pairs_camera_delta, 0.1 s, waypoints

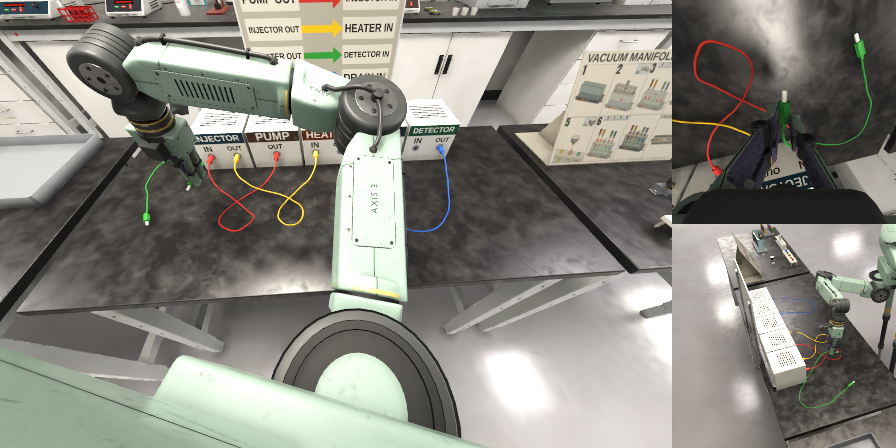R -339 -117 529, -13 42 90, -98 -18 -6, 12. Base. Head 14 53. Camera 1253, 0 -61 -79

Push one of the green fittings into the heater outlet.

position x=+49 y=-9 z=-18 rotation rx=+1.7 ry=+6.3 rz=+20.3 grip=-12 | base forward=+0 left=+0 turn_left=+0.0 | head pan=+0.0 tilt=-1.0
